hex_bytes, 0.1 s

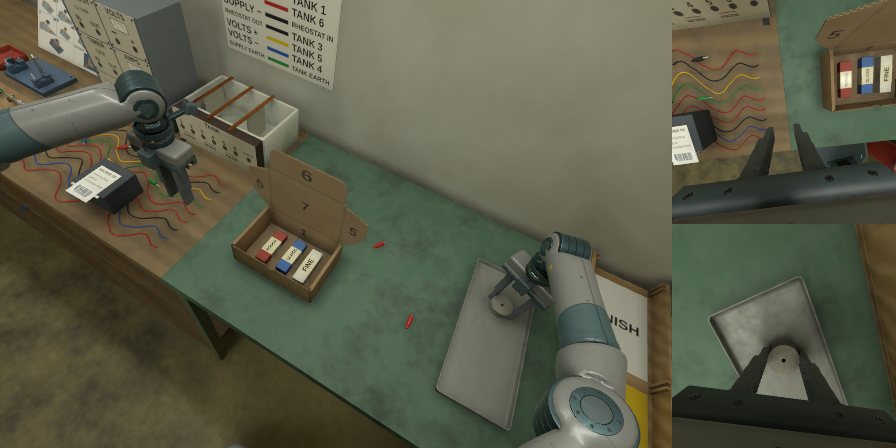R 520 804 374, 0 100 0, 51 0 -86, 55. L -303 643 543, 0 100 1, 88 0 -47, 36. Base. Camera 1687, 8 80 60, 100 -10 0

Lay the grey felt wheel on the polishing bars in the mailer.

8028057908008008009D1800800800800800800B7A800800800
